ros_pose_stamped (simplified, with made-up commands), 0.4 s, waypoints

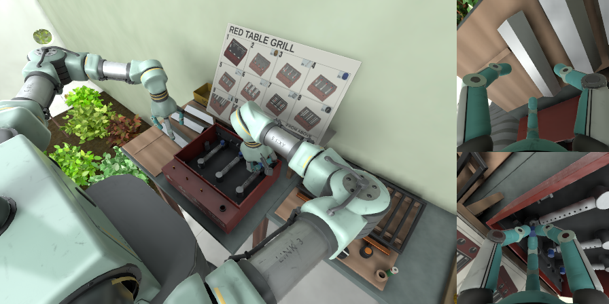R 527 -30 71, 24 0 -97, -48 87 -12, 10, tips 0 -13 146, 11 6 146, -11 6 146. L 452 351 59, 0 0 -100, 100 -7 0, 80, tips 0 48 147, 42 -24 147, -42 -24 146. Base. Camera 147 -286 676, 44 47 -77, 67 -74 -7
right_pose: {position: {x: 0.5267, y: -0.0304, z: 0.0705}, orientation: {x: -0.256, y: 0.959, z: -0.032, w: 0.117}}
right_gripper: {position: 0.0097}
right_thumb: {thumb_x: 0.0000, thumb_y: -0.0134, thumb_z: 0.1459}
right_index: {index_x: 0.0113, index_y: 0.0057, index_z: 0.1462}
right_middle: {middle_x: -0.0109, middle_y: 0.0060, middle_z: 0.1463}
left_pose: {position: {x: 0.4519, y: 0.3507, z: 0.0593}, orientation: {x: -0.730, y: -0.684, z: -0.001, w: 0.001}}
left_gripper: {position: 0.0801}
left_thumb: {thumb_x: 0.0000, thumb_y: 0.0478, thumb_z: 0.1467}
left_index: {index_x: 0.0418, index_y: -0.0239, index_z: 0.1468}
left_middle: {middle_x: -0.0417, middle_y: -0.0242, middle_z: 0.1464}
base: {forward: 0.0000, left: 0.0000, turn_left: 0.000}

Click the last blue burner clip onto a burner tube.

right_pose: {position: {x: 0.5264, y: -0.0311, z: 0.0682}, orientation: {x: -0.256, y: 0.959, z: -0.032, w: 0.116}}
right_gripper: {position: 0.0000}
right_thumb: {thumb_x: 0.0000, thumb_y: -0.0077, thumb_z: 0.1431}
right_index: {index_x: 0.0040, index_y: 0.0012, index_z: 0.1422}
right_middle: {middle_x: -0.0039, middle_y: 0.0011, middle_z: 0.1423}
left_pose: {position: {x: 0.4519, y: 0.3506, z: 0.0593}, orientation: {x: -0.730, y: -0.684, z: -0.001, w: 0.002}}
left_gripper: {position: 0.0802}
left_thumb: {thumb_x: 0.0000, thumb_y: 0.0483, thumb_z: 0.1467}
left_index: {index_x: 0.0422, index_y: -0.0240, index_z: 0.1468}
left_middle: {middle_x: -0.0417, middle_y: -0.0243, middle_z: 0.1463}
base: {forward: -0.0001, left: -0.0002, turn_left: 0.000}
